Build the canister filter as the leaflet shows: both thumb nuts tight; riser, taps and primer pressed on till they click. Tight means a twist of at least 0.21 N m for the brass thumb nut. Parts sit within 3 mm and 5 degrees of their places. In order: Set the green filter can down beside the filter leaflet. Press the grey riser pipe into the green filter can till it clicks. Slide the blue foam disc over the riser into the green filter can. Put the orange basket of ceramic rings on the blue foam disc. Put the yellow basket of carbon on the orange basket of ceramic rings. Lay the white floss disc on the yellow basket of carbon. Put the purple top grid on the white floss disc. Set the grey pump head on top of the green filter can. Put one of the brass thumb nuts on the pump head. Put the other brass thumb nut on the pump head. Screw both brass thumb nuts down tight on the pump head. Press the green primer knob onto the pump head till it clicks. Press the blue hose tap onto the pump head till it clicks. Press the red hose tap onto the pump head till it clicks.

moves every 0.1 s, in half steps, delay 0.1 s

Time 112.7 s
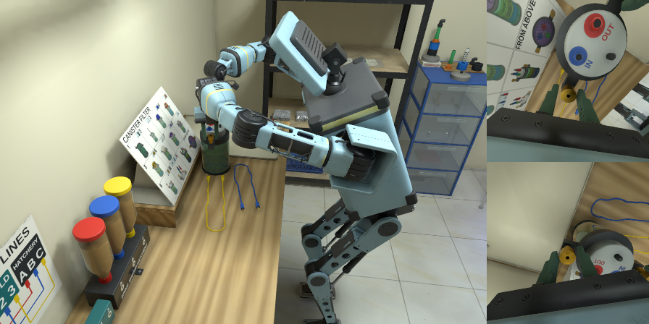C535 R475696611500600500551500414035e533638662 L470697570500600500597500524035e506646502

R500500500500392500500 L500500500500392500500
R500500500500392500500e499512504 L500500500501392498500
R500500500500392500500 L500500500501392498500
R500500500500394500500 L500500500500394500500e503488500
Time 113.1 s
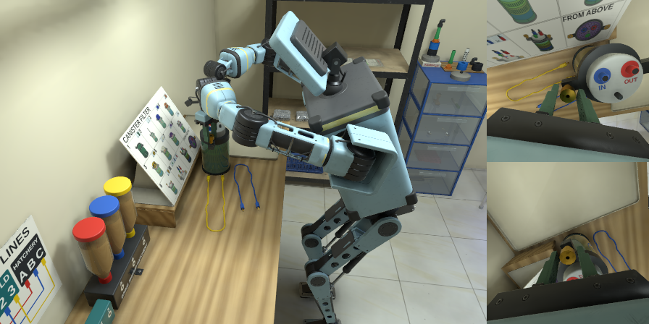C535 R475696611500600500598500479035e533640662 L470697570500600500548500588035e507645502

R500502500500392500500 L500502500500392500500
R500500500499390502500 L500498500500392500500
R500500500500392500500 L500500500501392498500e501490498
R500500500500394500500e499514504 L500500500502392501500
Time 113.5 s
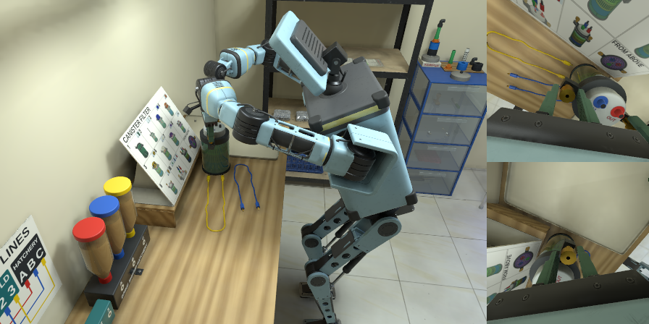C535 R475697611500600500582500557035e533642663 L470697570500600500469500595035e507643502

R500500500500394500500 L500500500500392500500
R500502500500392500500 L500502500501392498500e505486504
R498498499502392501500 L500498500500392500500
R500500500500398500479e497510500 L500498500500398500479
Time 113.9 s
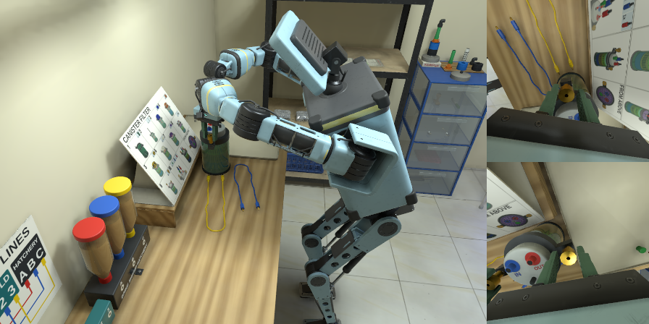C535 R475697611500600500515500599035e532644663 L470697570500600500409500542035e508640503

R500500500500430500500 L500498500502432501500
R500502500500476500500
R500502500500536500500 L499500502500536500500
R500502500500586500500e502498501 L500500500500586500500
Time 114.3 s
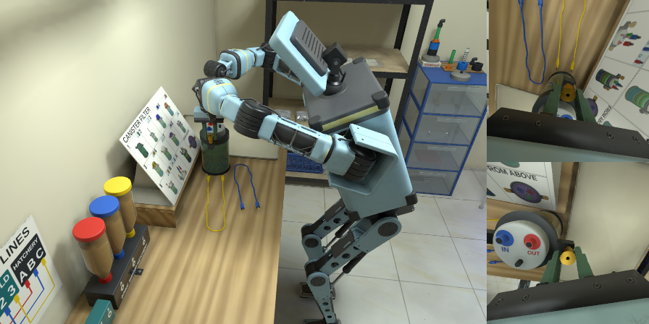C535 R475696611500600500479500598027e532645663 L470697570500600500400500507027e509639503

R500502500500606500500 L500500500500606500500
R500502500500608500500 L500500500500610500500e496508502
R500502500500610500500 L500500500500610500500
R500502500500610500500e501492498 L499500502499610502500
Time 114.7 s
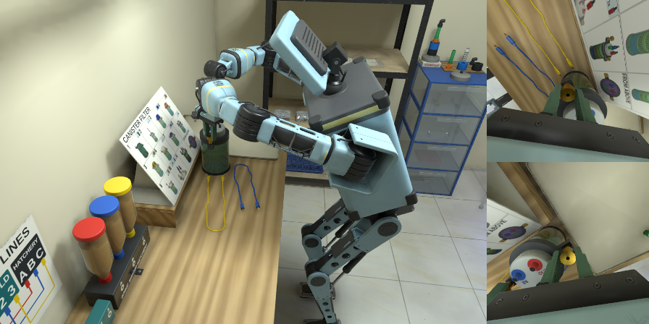C535 R475696611500600500554500584026e532643663 L470697570500600500435500576027e508641502

R498502499500610500500 L499500502500610500500
R498502499500610500500 L499502502500610500500e497508497
R498502499500610500500 L499502502500610500500
R498502499500610500500e501494498 L499502502500612500500
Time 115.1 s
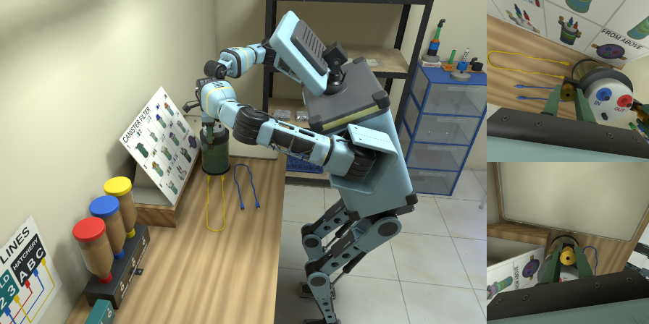C535 R475696612500600500599500516026e533641662 L470697570500600500513500599027e507643502

R498502499500610500500 L499502502500612500500
R498502499500612500500 L499502502499612502500e500506497
R498502499500610500500 L499502502500610500500
R497502497500610500500e503488497 L500502503500610500500
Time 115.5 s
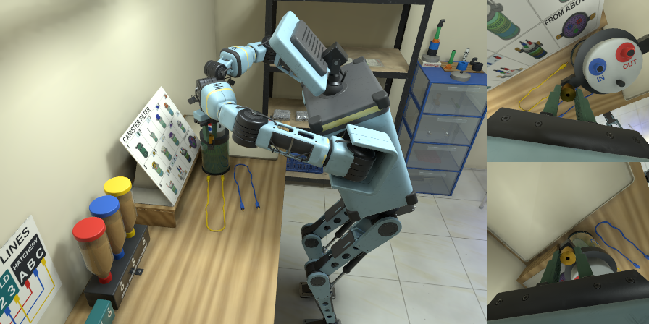C535 R475696612500600500578500437026e533638662 L470697570500600500582500557027e506645502

R497502497500612500500 L500502503500610500500
R496502499499610502500 L500502503500610500500
R496502499499610502500e503490497 L500502503502610501500e498504499
R496502499500610500500 L500502503502610501500
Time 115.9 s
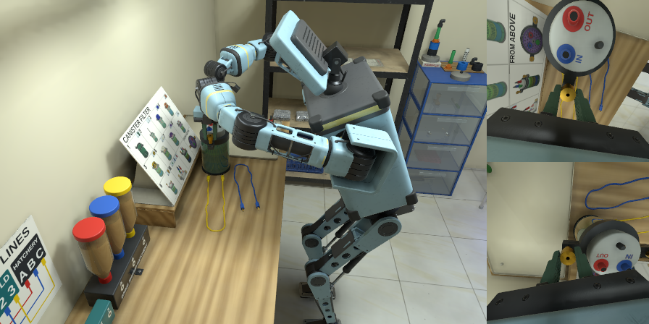C535 R475696611500600500505500400026e534635661 L470697570500600500597500476027e506648502

R497502500499608502500 L500502503499610502500
R497502500499610502500e504486495 L500502503499612502500e501504498
R497502500500610500500 L500502500500610500500
R497502500500612500500e501488493 L500502500500612500500
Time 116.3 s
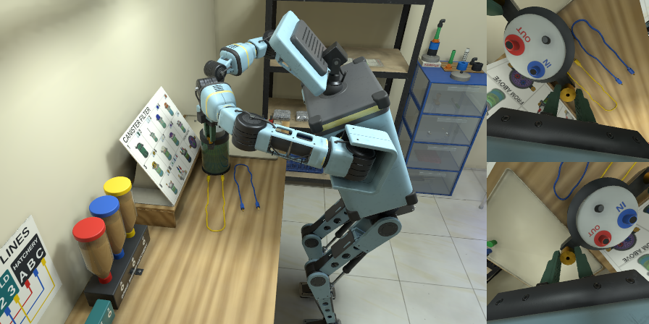C535 R475696611500600500429500429026e534632660 L470697570500600500548500412027e506649502

R497502500500610500500 L500502500500610500500
R497502500500612500500 L500502500500610500500e500502497
R497502500500610500500 L500502500500610500500
R499502502500602500500e505482491 L500502500500604500500
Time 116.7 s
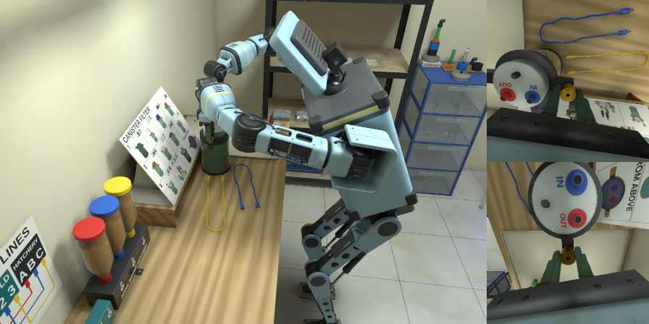C535 R475696611500600500400500505026e535628657 L470697570500600500467500406027e506650502

R500502500500564500500 L500502500500564500500
L500502500500522500500
hold
R500502500500500500500
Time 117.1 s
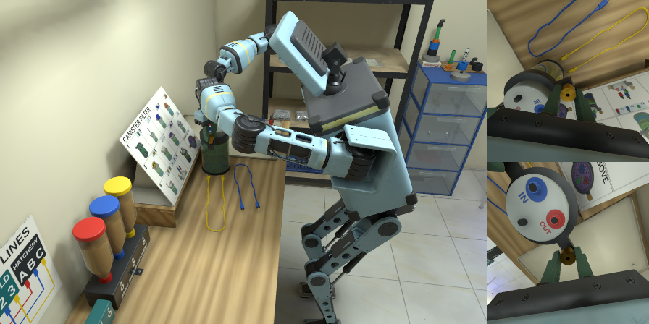C535 R475696611500600500410500543026e535625656 L470697570500600500433500425027e505651502

hold
R500502500500498500510 L500502500500498500510
R500502500500492500509 L500502500500494500508
R500502500500480500500 L500500500500482500500
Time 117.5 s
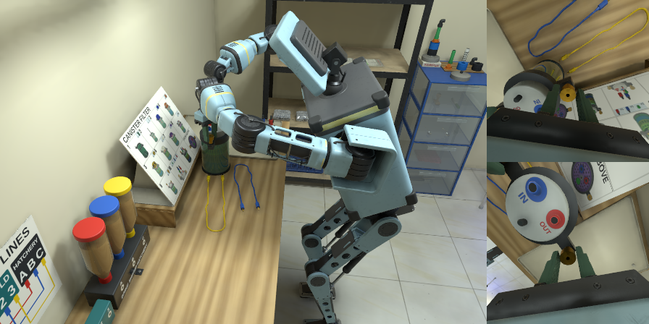C535 R475697611500600500409500542036e535625656 L470697570500600500434500425037e505651502

R500500500500446500500e496524515 L500498500500446500500e501492498
R500500500500412500500e494538521 L500500500500412500500
R499500502500396500500 L499500502500396500500
R499500502499392502500e497520510 L499500502500392500500
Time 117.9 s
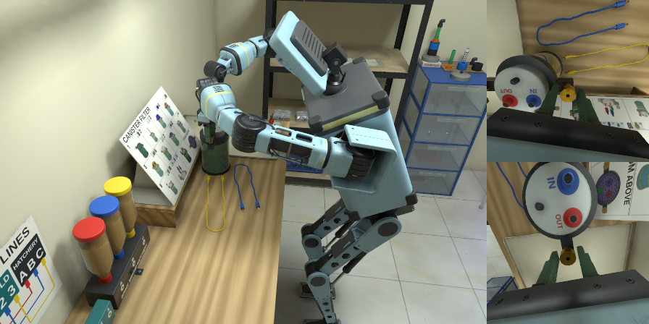C535 R475697611500600500400500495035e535630658 L470697570500600500477500403035e506650502

R500500500499392502500 L500498500502392501500
R500500500500394500500e497518507 L500500500500394500500e501492498
R500500500500392500500 L500500500501392498500
R500500500500394500500e499514507 L500500500500392500500
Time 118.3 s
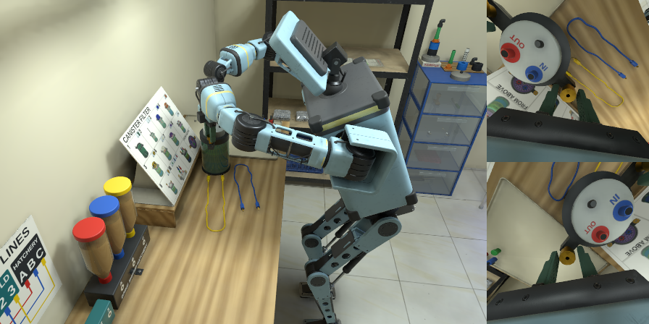C535 R475697611500600500436500423035e534634660 L470697570500600500555500417035e506649502

R500500500502392501500 L500502500500392500500
R500500500502392501500e498516506 L500500500500394500500e503490500
R500502500500394500500 L500500500501394498500
R500502500500394500500e498518506 L500500500501392498500
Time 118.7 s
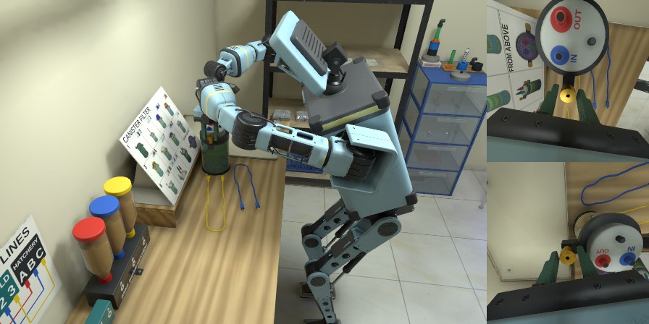C535 R475697611500600500513500401035e533637661 L470697570500600500599500484035e506647502

R500500500500394500500 L500500500500392500500
R500500500500392500500 L500500500500392500500e504486498
R500498500500392500500 L500498500500394500500
R500500500500392500500e496514502 L500500500500392500500
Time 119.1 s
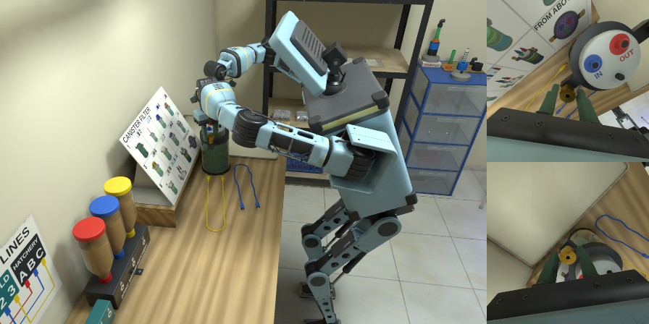C535 R475697611500600500581500442035e533639662 L470697570500600500579500561035e506646502

R500500500500394500500 L500500500501392498500
R500502500500392500500 L500500500501392498500
R500500500500394500500 L500500500500394500500e503490500
R500500500500392500500 L500500500500392500500
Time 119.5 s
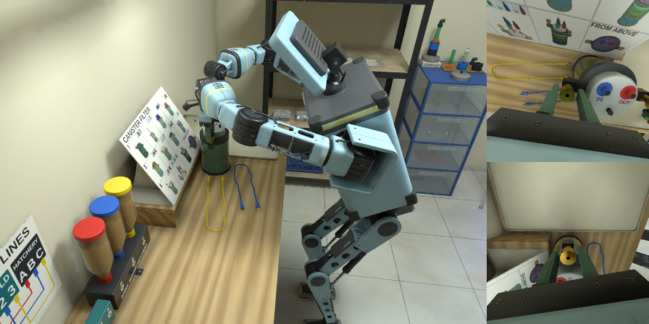C535 R475697611500600500598500519035e533641663 L470697570500600500509500600035e507644502

R500500500500392500500 L500500500500394500500
R500502500500392500500e500512503 L500500500500392500500e501490498
R500500500500394500500 L500500500502392501500
R500500500500394500500e496514502 L500500500502394501500e504484501
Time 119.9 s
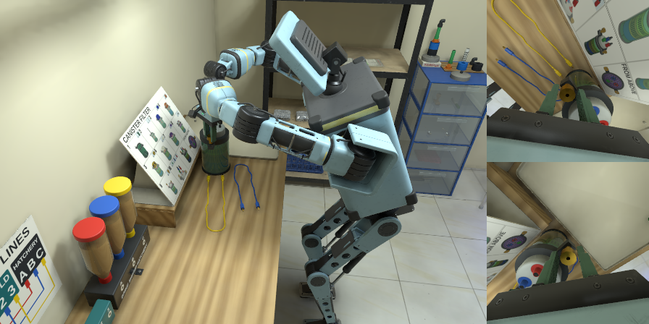C535 R475697611500600500553500585035e532643663 L470697570500600500433500574035e507642502

R500498500500392500500 L500500500501394498500
R500500500500398500479 L500498500501400498479
R500500500500432500500e499508502 L500500500500432500500
R500500500500478500500 L500500500500476500500
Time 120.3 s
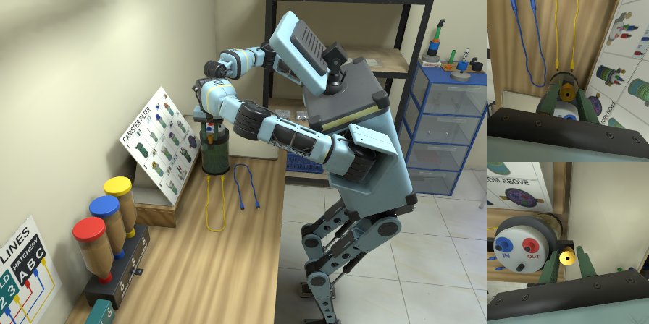C535 R475697611500600500479500598027e532645663 L470697570500600500400500509028e508640503

R500502500500536500500 L500502500500536500500e501498498
R500502500500586500500 L500502500500586500500
R500502500500606500500 L500502500499606502500
R500502500500610500500e501490498 L500502500499610502500e497510497
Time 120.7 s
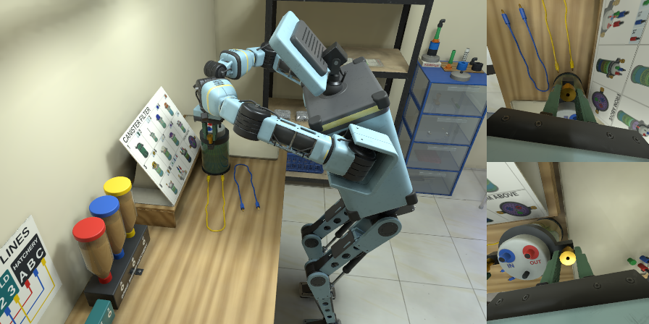C535 R475697611500600500516500599027e532645663 L470697570500600500410500543027e508640503

R500502500500610500500 L500502500500610500500
R500502500500610500500e501492498 L499502502500612500500
R498502499500610500500 L499502502500610500500
R498502499498610499500e500492497 L499502502499610502500e496508499
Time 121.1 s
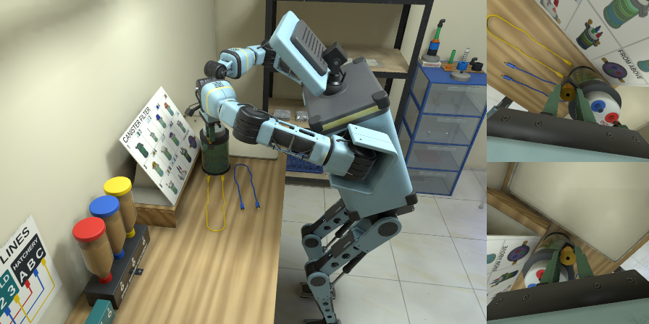C535 R475697611500600500584500555027e533642663 L470697570500600500472500596027e507643502

R498502499498610499500 L499502502499612502500
R498502499500610500500e501492498 L499502502500612500500e497506497
R498502499500610500500 L499502502500608500500
R498502499500612500500 L499502502500610500500
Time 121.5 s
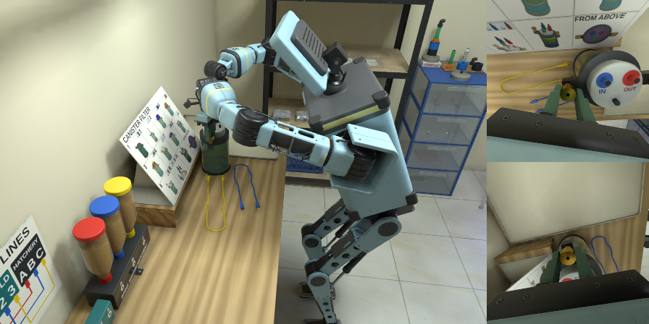C535 R475697612500600500597500474027e533640662 L470697570500600500553500585027e507645502

R498502499500608500500e501490496 L499502502500610500500e500508500
R498502499500610500500 L499502502500612500500
R498502499498610499500e499490494 L500502503499610502500
R498502499498610499500 L500502503499608502500
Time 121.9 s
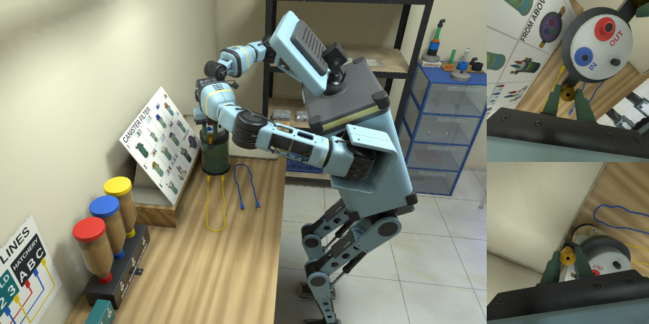C535 R475697611500600500545500411027e533637662 L470697570500600500598500518027e506647501

R498502499500610500500e501488496 L500502503500610500500e500504497
R498502499500610500500 L500502503500612500500
R497502500500610500500 L500502503500610500500
R497502500500610500500e502486494 L500502503500610500500e500504500
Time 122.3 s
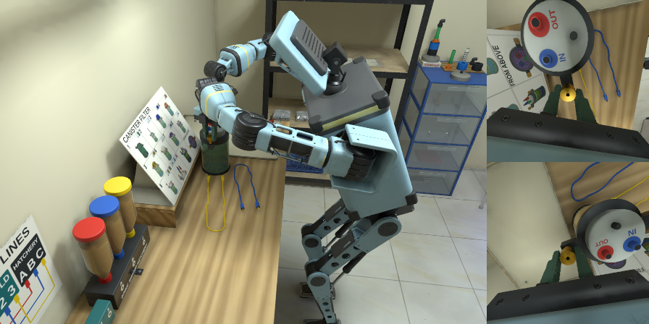C535 R475697611500600500464500407027e534634660 L470697570500600500579500439027e506648502

R497502500500610500500 L502502501500610500500
R497502500500610500500e501488493 L502502501500612500500
R497502500500612500500 L502502501500612500500
R497502500500610500500 L502502501500610500500e500506497
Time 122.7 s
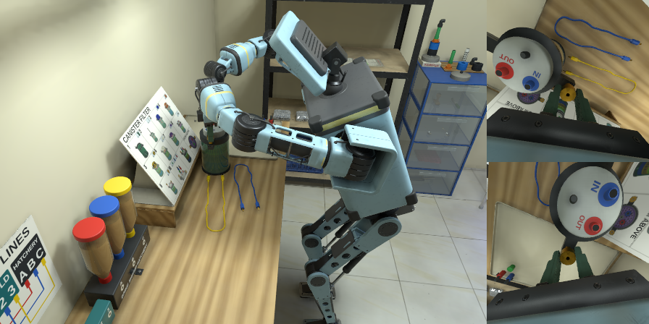C535 R475697611500600500407500464027e534631659 L470697570500600500508500400027e506649502

R497502500500610500500 L502502501500610500500
R500502500500604500500e502484491 L502502501500604500500e500502497
R500502500500564500500 L502502501500564500500
hold
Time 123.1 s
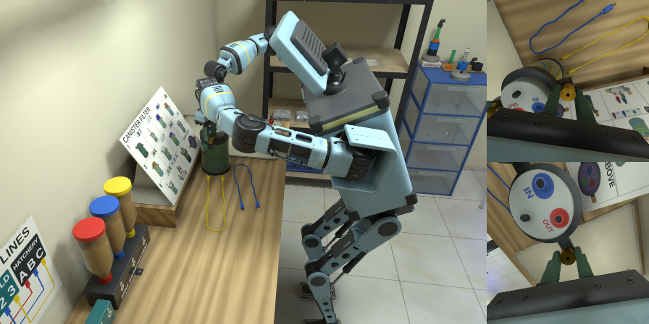C535 R475697611500600500408500539027e535626657 L470697570500600500436500423027e505650502

hold
L500502500500500500500
hold
R500502500500498500510 L500502500500498500510
R500502500500494500508 L500502500500494500508
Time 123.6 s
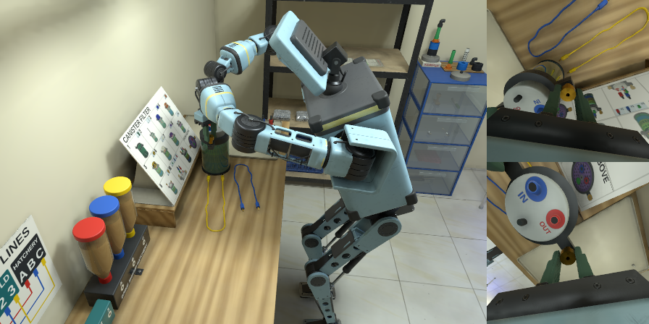C535 R475697611500600500410500543027e535626657 L470697570500600500433500425030e505650502

R500500500500482500500 L500500500500482500500
R500498500500446500500 L500500500502446501500
R499500502500410500500e497518510 L500500500502412501500e500494497
R499500502500396500500 L500500500500396500500
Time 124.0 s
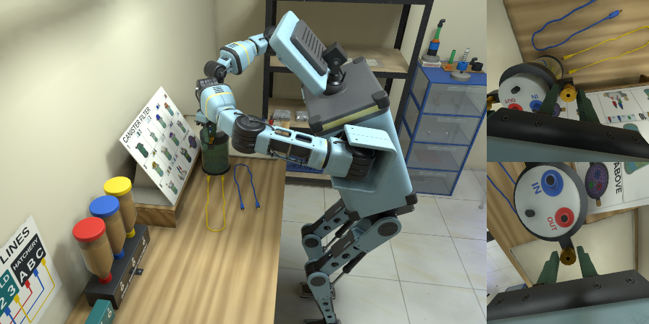C535 R475697611500600500401500514035e535627657 L470698570500600500458500409035e505651502

R500500500500394500500e497520510 L500500500500392500500
R500500500499392502500 L500500500500392500500
R500502500499392502500 L498498499501392498500e500490503
R500500500500392500500 L500500500501392498500
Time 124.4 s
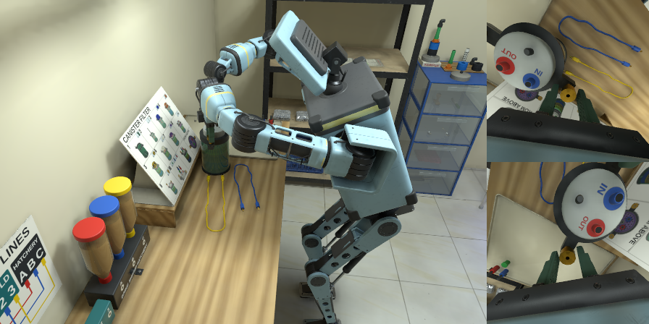C535 R475697612500600500421500438035e534631659 L470697570500600500537500407035e506650501

R500500500502392501500e495520506 L500500500500392500500
R498498499502392501500 L500500500500392500500
R500502500500392500500 L500500500500392500500
R500502500500394500500e498514506 L500500500501394498500e500492500
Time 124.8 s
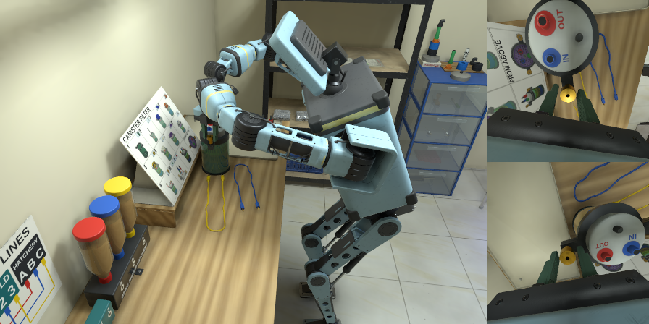C535 R475697611500600500493500400035e534635661 L470697570500600500593500464035e506648502

R500500500500394500500 L500500500501394498500
R500500500500392500500e499516507 L500500500500390500500
R500500500500392500500 L500500500500390500500
R500502500500392500500 L500500500500392500500e504488498
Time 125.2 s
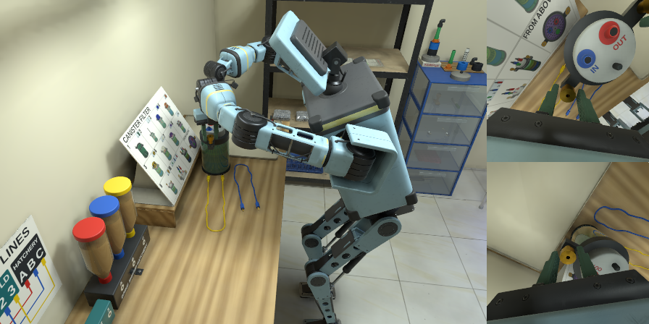C535 R475697611500600500567500426035e533638662 L470697570500600500590500544035e506647502

R500500500500392500500 L500500500501394498500
R500500500500392500500e496514502 L500500500501392498500
R500500500500392500500 L500500500501392498500
R500500500500394500500e499514504 L500500500500394500500e503488500
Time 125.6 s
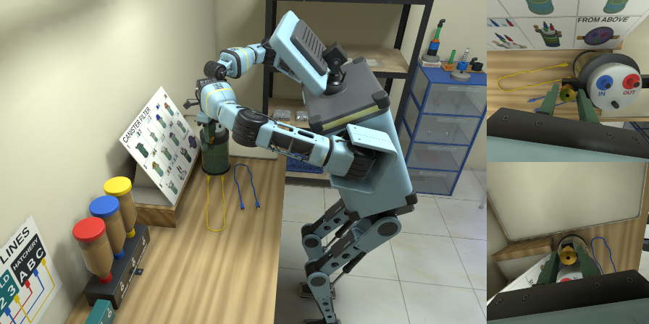C535 R475697611500600500600500499035e533640662 L470698570500600500529500596035e507645502

R500500500500392500500 L500498500500392500500
R500502500500392500500e499514504 L500500500500392500500
R500500500500392500500 L500500500500392500500
R500500500500394500500e499510502 L500500500501394498500e504488498
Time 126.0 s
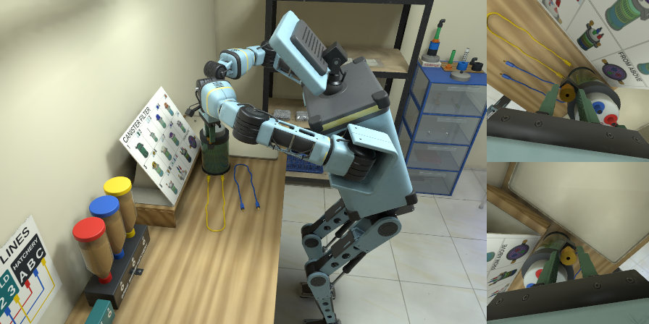C535 R475697611500600500569500572035e532643663 L470697570500600500450500587035e507643502

R500500500500392500500 L500500500501392498500
R500500500500392500500e500508503 L500498500500392500500
R500498500500398500479 L500500500500398500479
R500502500500430500500e496510499 L500502500500430500500
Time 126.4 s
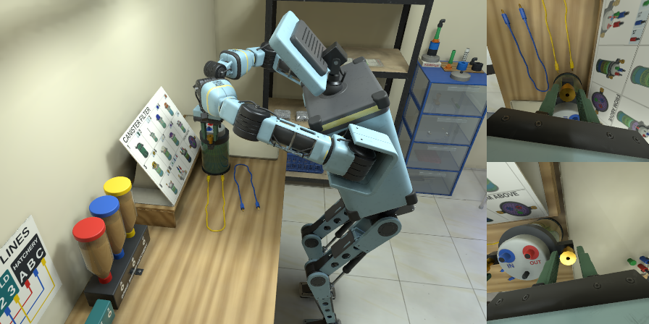C535 R475697611500600500495500600035e532645663 L470697570500600500403500524035e508641503

R500502500500476500500 L500502500500476500500
R500502500500536500500 L500500500500536500500e499500502
R500502500500586500500 L500500500500586500500
R500502500500608500500e500492497 L500500500500608500500
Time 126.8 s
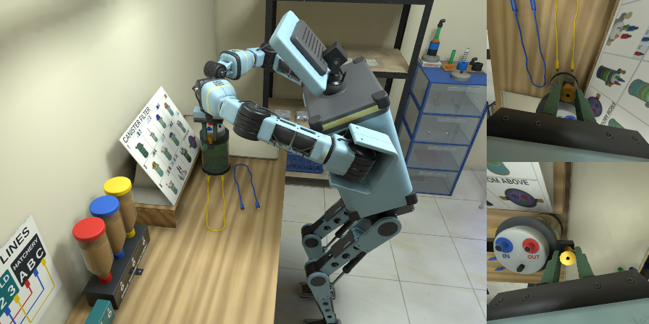C535 R475697611500600500495500600027e532645663 L470697570500600500403500524027e508640503

R500502500500610500500 L500500500499610502500e497508500
R500502500500610500500 L502500501499610502500
R500502500500610500500e501492498 L502500501500610500500
R500502500500610500500 L502500501500610500500e497508497
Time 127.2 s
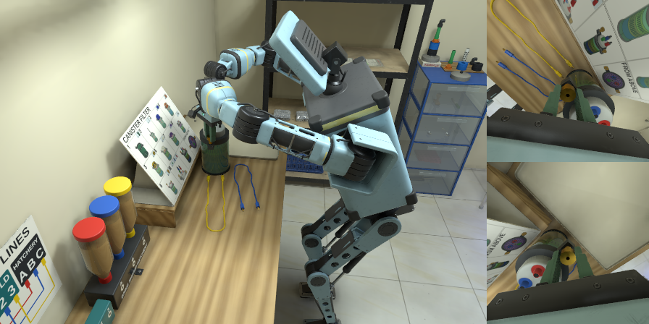C535 R475697611500600500571500570027e533643663 L470697570500600500453500588027e507642502

R498502499500610500500 L502500501500610500500
R498502499498610499500e499488494 L502500501500610500500
R498502499498610499500 L502500501500610500500e500504497
R498502499500608500500e498494496 L502500501500610500500
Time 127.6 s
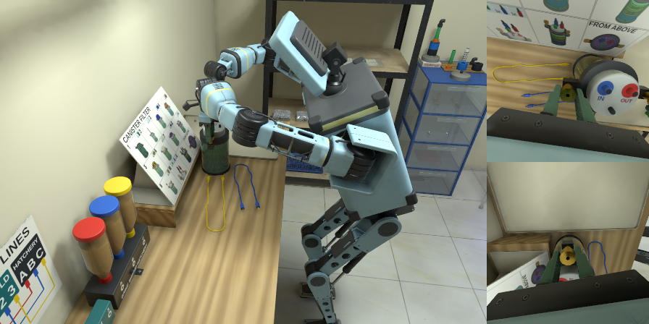C535 R475697612500600500600500495027e533641663 L470697570500600500533500594027e506645502

R498502499500610500500 L502500501500610500500
R498502499500610500500 L502500501500610500500
R498502499500610500500e501488496 L502500501500610500500e498506499
R498502499500610500500 L502500501499612502500
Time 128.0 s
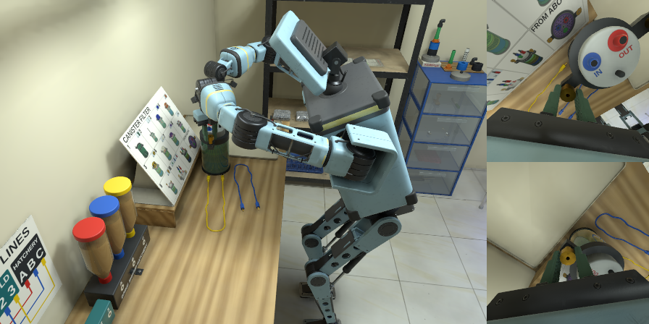C535 R475697611500600500563500423027e533638662 L470697570500600500592500539027e506647502

R498502499498610499500e501490496 L502500501499612502500
R498502499498612499500 L500500500500612500500
R498502499500612500500e501488496 L500500500500610500500e498502499
R498502499500610500500 L500500500499608502500
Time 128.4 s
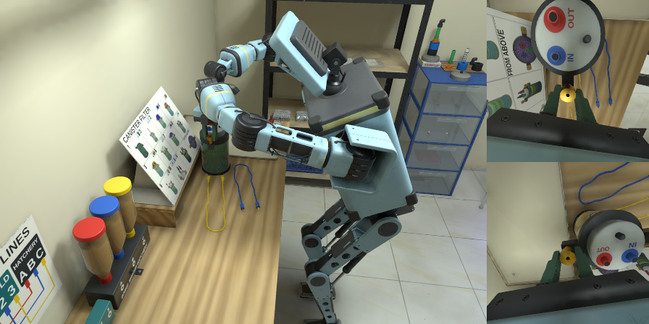C535 R475697611500600500484500401027e534635661 L470697570500600500590500456027e506649502

R497502500500608500500 L500500500499608502500
R497502500500610500500e502486494 L500500500500610500500e498504499
R497502500500610500500 L500500500500610500500
R497502500500608500500e501488493 L500500500500610500500
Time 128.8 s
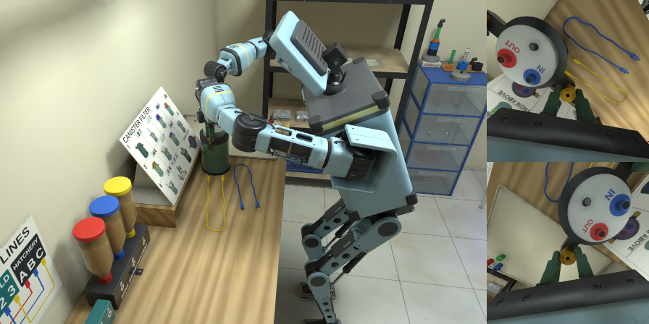C535 R475697611500600500416500445027e534632659 L470698570500600500529500404027e506649502

R498502499500604500500 L500500500500604500500
R500502500500564500500 L500500500500562500500
L500500500500522500500
L500500500500504500500
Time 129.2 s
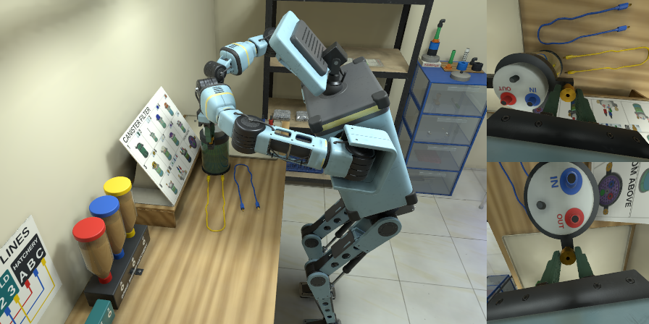C535 R475697611500600500400500502027e535629658 L470698570500600500470500405027e505651502

hold
R500502500500498500510 L500500500500498500510
R500502500500494500508 L500500500500494500508
R500500500500482500500 L499500502500484500500e503492500
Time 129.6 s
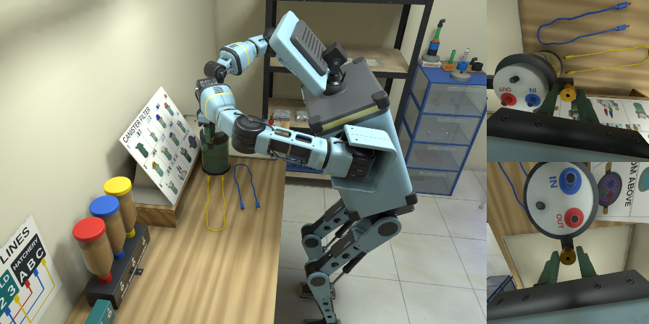C535 R475697611500600500400500502037e535628658 L470698570500600500471500404037e505651502

R500498500500446500500 L499500502500448500500
R499500502500410500500e500516510 L500500500500410500500
R500502500500396500500 L501502498500396500500
R500500500500394500500e497522510 L500500500500392500500e501492498
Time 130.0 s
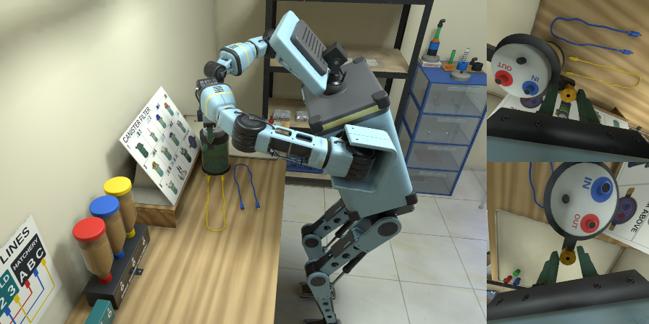C535 R475697611500600500411500455035e534630659 L470698570500600500517500402035e506650502

R500498500499392502500 L500500500500390500500
R499500502499392502500 L500500500500392500500
R500500500500392500500e496516505 L500500500501394498500e501494498
R500502500500394500500 L500500500501394498500
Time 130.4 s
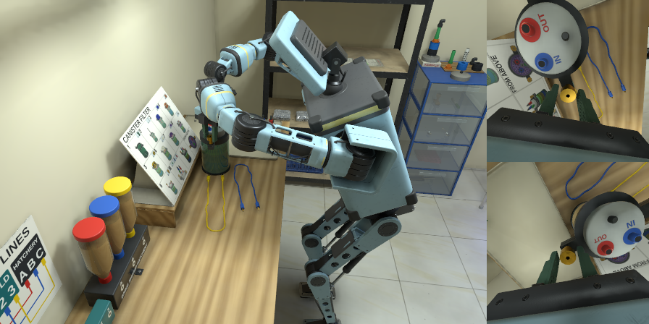C535 R475697612500600500472500404035e534634661 L470698570500600500584500446035e506649502

R500500500500392500500e496516505 L500500500500390500500
R500500500500394500500 L500500500500392500500
R500500500500392500500e497514503 L500500500500392500500e503490503
R500500500502392501500 L500500500500392500500
